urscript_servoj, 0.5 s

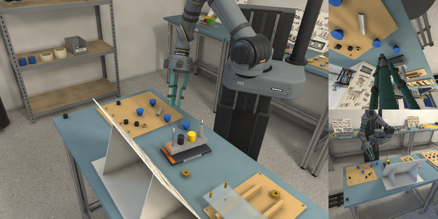R joints 4 117 42 118 21 50 -42, 186 -280 111, 47 5 -88, -76 54 -37, 33. Torso joints 867. Base. Camera 1089 20 678, -79 -30 -54, -37 93 2
servoj([0.0687, 2.0414, 0.7313, 2.0665, 0.3672, 0.8655, -0.7320])
rq_move(189)
set_torso([0.867])
set_base([0.000, 0.000, 0.0000])

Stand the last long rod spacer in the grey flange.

servoj([0.2925, 1.9420, 0.9722, 1.7571, 0.2454, 1.1394, -1.1989])
set_base([0.000, 0.000, -0.0005])
